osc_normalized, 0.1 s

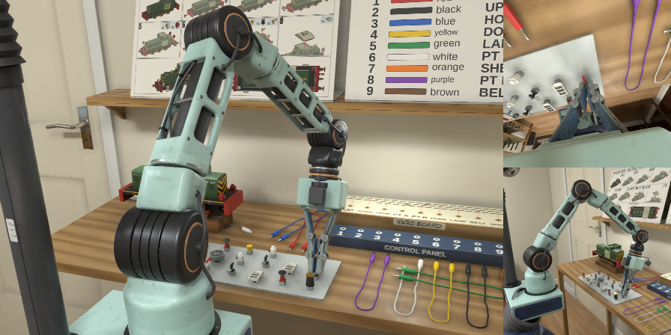R 404 -126 838, -36 0 -93, -1 -100 0, 3. Base. Camera -542 -390 1376, 88 37 -31, 37 -93 -5

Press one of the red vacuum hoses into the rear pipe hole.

[0.003, -0.001, 0.024, 0.000, 0.000, 0.000, 1.00, 0.000, 0.000, 0.000]
